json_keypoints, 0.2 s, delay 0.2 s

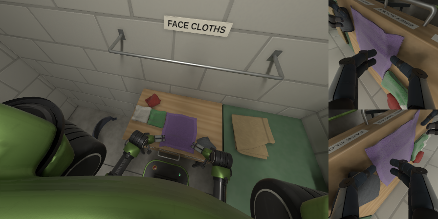R 307 -144 850, 40 58 -71, 13 73 67, 30, tips 0 -24 145, 12 23 147, -12 23 147. L 307 92 851, 40 -62 -68, -9 71 -70, 30, tips 0 24 145, 12 -23 146, -12 -23 146. Base. Head 14 60. Camera 95 16 1638, 49 12 -87, 24 -97 0
{"right": {"points": [259.3, -213.6, 935.1, 304.1, -161.8, 833.4, 310.6, -125.2, 867.3], "thumb": [0.0, -24.4, 145.1], "index": [11.5, 23.0, 146.7], "middle": [-11.5, 23.0, 146.5]}, "left": {"points": [258.7, 166.4, 932.0, 304.6, 110.3, 833.1, 309.0, 74.7, 868.1], "thumb": [0.0, 24.4, 145.2], "index": [11.5, -22.8, 146.4], "middle": [-11.5, -22.9, 146.4]}, "base": [0.0, 0.0, 0.000], "head": [0.243, 1.046]}

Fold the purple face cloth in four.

{"right": {"points": [273.0, -209.5, 942.0, 309.8, -159.2, 836.3, 303.2, -118.5, 865.5], "thumb": [0.0, -24.5, 145.1], "index": [11.5, 23.1, 146.6], "middle": [-11.5, 23.4, 146.4]}, "left": {"points": [272.4, 162.9, 938.4, 310.1, 108.0, 835.5, 301.6, 68.7, 865.7], "thumb": [0.0, 24.4, 145.1], "index": [11.5, -23.0, 146.3], "middle": [-11.5, -23.1, 146.4]}, "base": [-0.1, 0.1, 0.000]}
